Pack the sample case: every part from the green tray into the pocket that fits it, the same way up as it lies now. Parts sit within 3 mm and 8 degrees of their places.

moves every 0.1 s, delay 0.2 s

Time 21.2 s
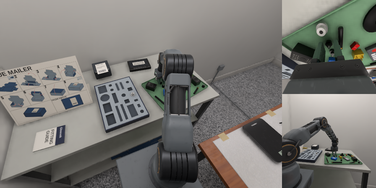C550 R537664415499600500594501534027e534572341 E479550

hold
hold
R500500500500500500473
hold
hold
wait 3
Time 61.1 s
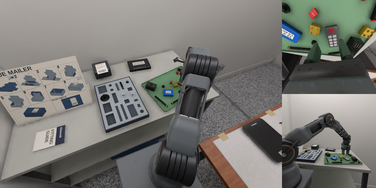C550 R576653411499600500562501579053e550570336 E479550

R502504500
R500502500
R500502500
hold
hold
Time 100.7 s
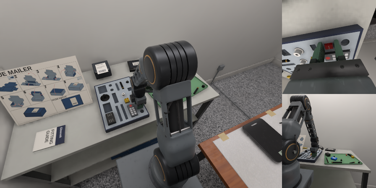C550 R498660361500600499540499408030e517546310 E479550

R500491500
R500488500
R500489500
R500492501
hold
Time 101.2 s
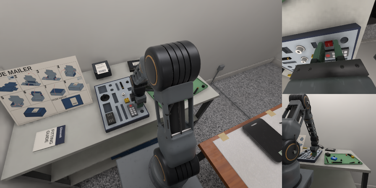C550 R498657361500600499540500408028e518544308 E479550

hold
hold
R505495501500500500497
R512491502
R525491505500498500500
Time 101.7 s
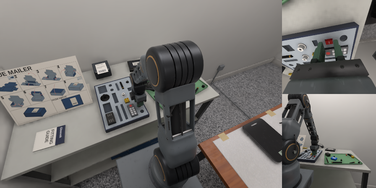C550 R499655361500600499540499408028e519544307 E479550

R538493509500497500500
R546496510500496500500
R549499511500495500500
R550500511500495499500
R550500511500495499500
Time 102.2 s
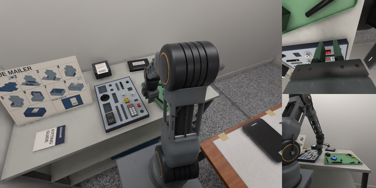C550 R517651365499600499544500410025e525542305 E479550

R550500511500494499500
R550501511500494499500
R549502511500495500500
R544503510501497500500
R536504508501498499500
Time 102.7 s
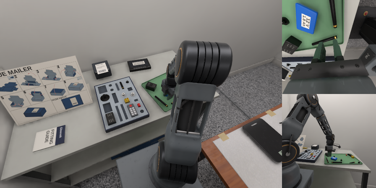C550 R544651372499600499553500415025e534544309 E479550

R526506505
R515507503
R508506502
R503504501
R501502501
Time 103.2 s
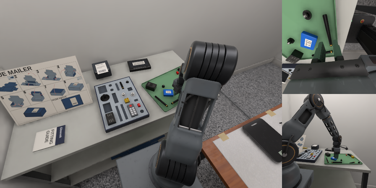C550 R559654375499600500556500417025e542548314 E479550

R501501501
R500501500
hold
hold
hold
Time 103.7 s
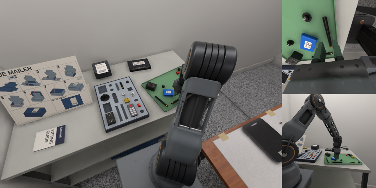C550 R560655375500600500556500417025e542548315 E479550

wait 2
R503504502500500500495
R505508503
R504512503
R502515501
R501516500
R501516500
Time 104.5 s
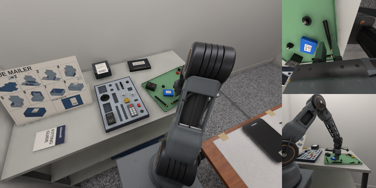C550 R561658376500600500556500417020e543550318 E479550

R500513500
R500509500
R500505500
hold
hold
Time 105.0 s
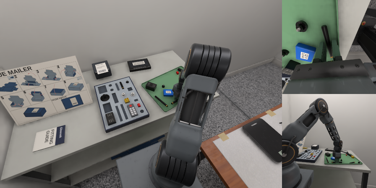C550 R562666376500600500556500417020e545553322 E479550

R499500500500500500480
hold
hold
hold
hold
hold
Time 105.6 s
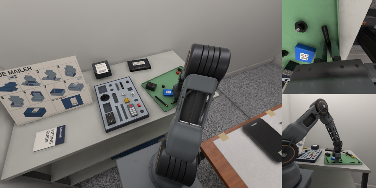C550 R561667376500600500556500417012e545554322 E479550

hold
R501499500
R501497500
R500491500
R498484499
R491473497500498500500
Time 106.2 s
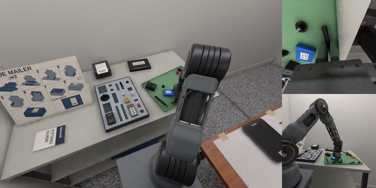C550 R562665376500600500556500417010e545553322 E479550

R483466495499494500500
R469472491499488500500
R456483488500483500500
R451492486500478500500
R450498485500475501500
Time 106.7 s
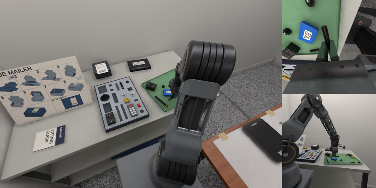C550 R551652373500600500566500425010e539546312 E479550

R450501486500473501500
R450501486499471501500
R449500485499470501500
R449500485500471500500
R449500485500471500500
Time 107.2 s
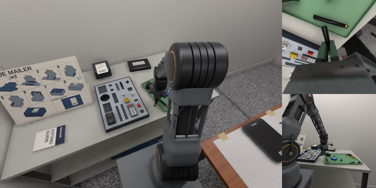C550 R524650365500600499594500467010e529542305 E479550

R449501486500471501500
R449501486500473501500
R449501485500476501500
R452504486499479501500
R457507488499483501500
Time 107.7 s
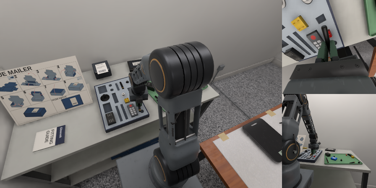C550 R495650356501600500598499519010e520541301 E479550

R466511491500490501500
R477514494500496501500
R488512497
R495508499
R499506500500500500500
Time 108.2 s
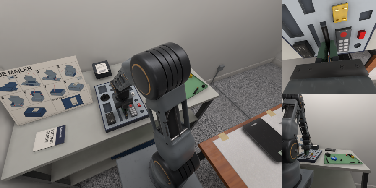C550 R477655350500600499592500540010e511544303 E479550

hold
R499502501
R500501500
hold
hold
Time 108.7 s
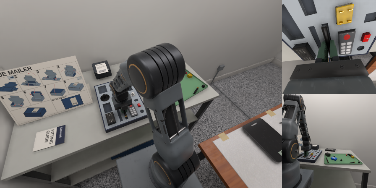C550 R476658351500600499592500540010e510545305 E479550

R500500500
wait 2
R500503500
R500506500
R500506500
R500505500
hold
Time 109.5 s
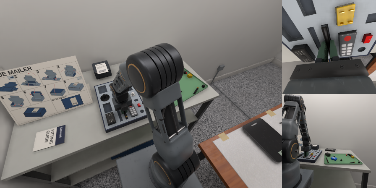C550 R477660350500600499592500540010e509546305 E479550

hold
hold
R500500500500500500510
R500500500500500500509
hold
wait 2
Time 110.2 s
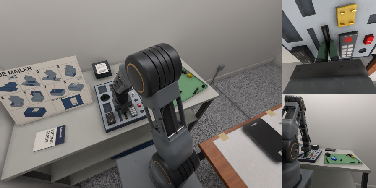C550 R476661350500600499592500540010e508546306 E479550

hold
R500496500
R500489500
R508482504500501500500
R522478509500503500500
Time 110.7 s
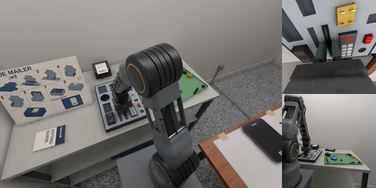C550 R477659350500600499592500540019e509546306 E479550

R536482513500505500500
R545491517500508500500
R548498519500510499500
R549501519500512499500
R550501519500513500500
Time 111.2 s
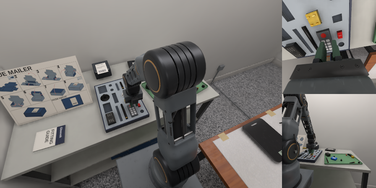C550 R493651357499600499595501530019e517542302 E479550

R550500519500514500500
R550500519500515499500
R549501519500516499500
R550501519500517499500
R550501520500517499500
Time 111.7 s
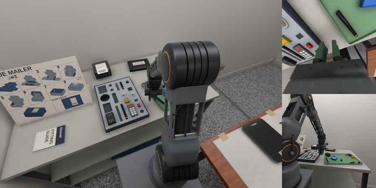C550 R520651368499600499600501504019e526543306 E479550

R549500520500516499500
R550500519500516499500
R550501519501517499500
R550501519500516499500
R550501519500515500500
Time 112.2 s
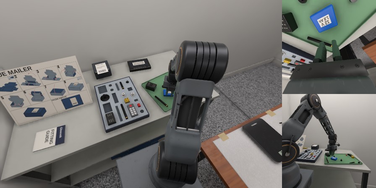C550 R548651379499600499596501473019e536547314 E479550

R549501519500515500500
R549501519500514499500
R549501520500513499500
R548501519500511499500
R545501518501509499500
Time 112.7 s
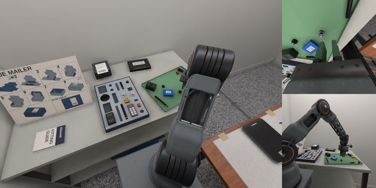C550 R575651390499600499585500447019e548555323 E479550

R539503515501507500500
R528506511500504500500
R518508508
R509507504
R504505502
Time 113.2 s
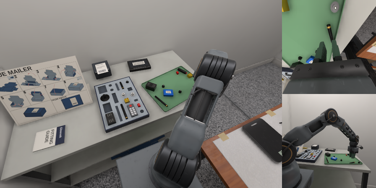C550 R596653398499600499577500436019e559567330 E479550

R501503501
R500503500
hold
hold
hold
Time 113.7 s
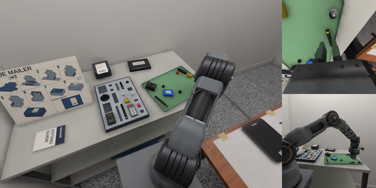C550 R598655399499600500577500436019e561570332 E479550

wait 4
R504502504500499500497
R507505507500497500500
R507511507500496500500
R505515505
R502517503
R501517501
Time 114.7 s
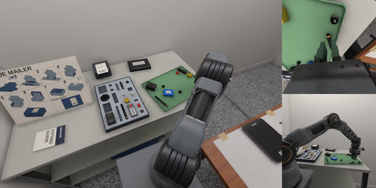C550 R600658401499600499579500439016e563573334 E479550

R500515500500499500500
R500511500
R500506500
hold
hold
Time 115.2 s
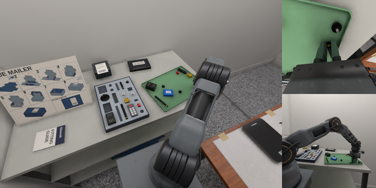C550 R600666402499600499580500440016e564578336 E479550

R500499500500500500484
hold
hold
hold
hold
hold
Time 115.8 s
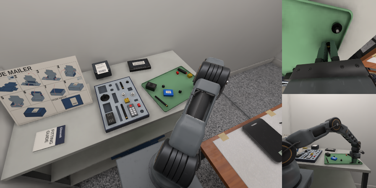C550 R600666402499600499580500440011e564578336 E479550

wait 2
R500498500
R500491500
R498482500
R489472500500499500500
R478465501500497500500
R463472501500495500500
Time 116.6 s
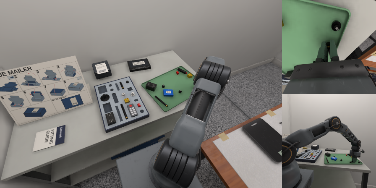C550 R600662402499600500580500440010e563576335 E479550

R452485502500493500500
R447494502500491500500
R446498502500489500500
R446500502500488501500
R446500502499488501500
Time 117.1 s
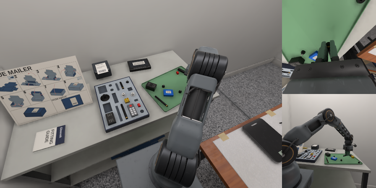C550 R579651402500600500586500449010e552564331 E479550

R446500502499487500500
R445500502500486500500
R446500502500486501500
R446500502500486501500
R445500502500486500500
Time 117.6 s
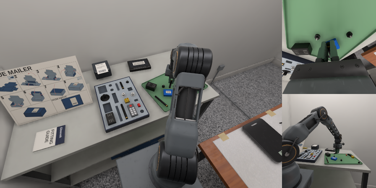C550 R549651403500600499596499472010e538559330 E479550

R446500502500486500500
R446500502500485501500
R447500502500486501500
R447500502500486500500
R446500502500487500500
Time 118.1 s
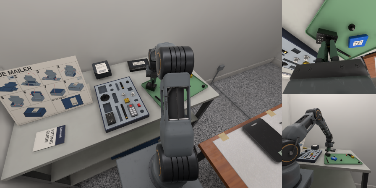C550 R518651404500600499600500500010e525559331 E479550

R446500502500488501500
R446500501500488501500
R446500502500489500500
R446501502500490500500
R448503502500491501500
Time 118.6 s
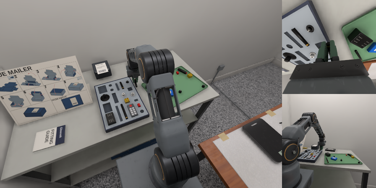C550 R488651404500600499597500525010e512564332 E479550

R453506501500493501500
R464510501500495500500
R476513501
R488512501
R495509500
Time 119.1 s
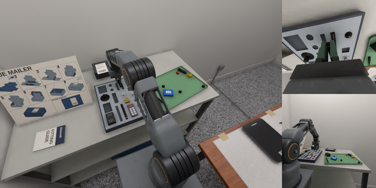C550 R461653405501600499592500540010e499575335 E479550

R498506500
hold
R500501500
hold
hold
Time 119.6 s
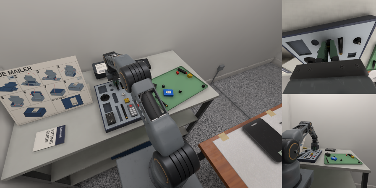C550 R457658405500600499592500540010e496579336 E479550

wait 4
R501503501
R501506501
R501506501
R500505500
R500503500
hold
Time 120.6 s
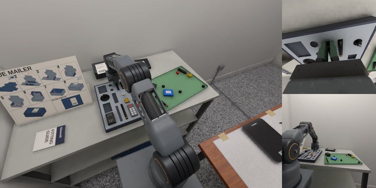C550 R458660405500600499592500540010e496580337 E479550

hold
R500500500500500500510
R500500500500500500508
hold
hold
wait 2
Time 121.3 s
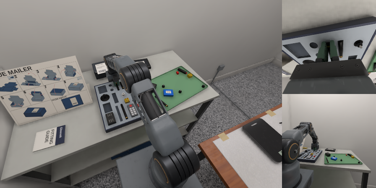C550 R458661405500600499592500540015e496580337 E479550

R500499500
R500494500
R500488500
R500487500
R500489500
R500494500
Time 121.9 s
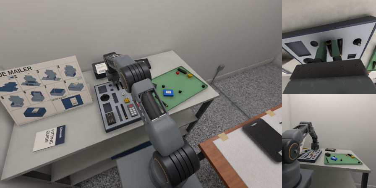C550 R458658405500600499592500540018e496579337 E479550

R500498500
hold
hold
R506496500500500500509
R515491500
R530490500
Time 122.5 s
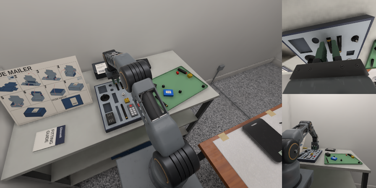C550 R458655405500600499592500540018e497578336 E479550

R544493500
R552497501
R554499501500501500500
R555500500
R555499500
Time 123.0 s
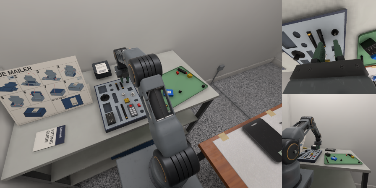C550 R476651406500600499592500540027e506568334 E479550

R554499500500501500500
R554500500
R555500500
R554500501500501499500
R554500500
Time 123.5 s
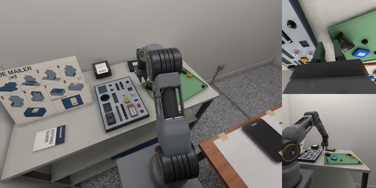C550 R507651406499600500592501538027e520562333 E479550

R554500500500501500500
R554500500500501500500
R555500500
R554500500500501499500
R554500500
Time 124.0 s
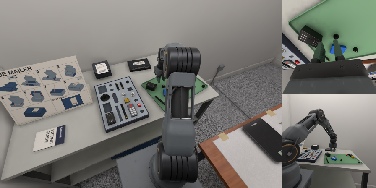C550 R537651407499600500593501537027e534561332 E479550

R554500500500501500500
R555500501
R554500500500501500500
R554500500
R554500500500501499500
